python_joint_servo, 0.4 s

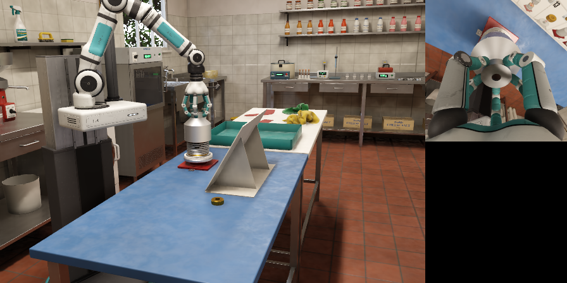R joints -55 15 117 0 49 145, 324 375 244, 0 -1 -100, 1 -100 1, 51, tips 0 -33 146, 32 -11 146, 20 28 147, -20 27 146, -32 -11 146. Torso joints 738. Base. Camera 1572 -865 543, -66 71 -24, 73 68 -2
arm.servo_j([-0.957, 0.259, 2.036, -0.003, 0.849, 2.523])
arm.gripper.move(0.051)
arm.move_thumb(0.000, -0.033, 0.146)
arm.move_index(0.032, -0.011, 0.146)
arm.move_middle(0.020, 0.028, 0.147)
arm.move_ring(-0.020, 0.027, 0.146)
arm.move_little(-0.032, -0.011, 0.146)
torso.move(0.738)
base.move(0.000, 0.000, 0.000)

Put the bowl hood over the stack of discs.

arm.servo_j([-0.956, 0.366, 2.066, -0.003, 0.709, 2.523])
arm.gripper.move(0.037)
arm.move_thumb(0.000, -0.017, 0.139)
arm.move_index(0.011, -0.002, 0.136)
arm.move_middle(0.007, 0.007, 0.136)
arm.move_ring(-0.006, 0.009, 0.136)
arm.move_little(-0.010, -0.003, 0.136)
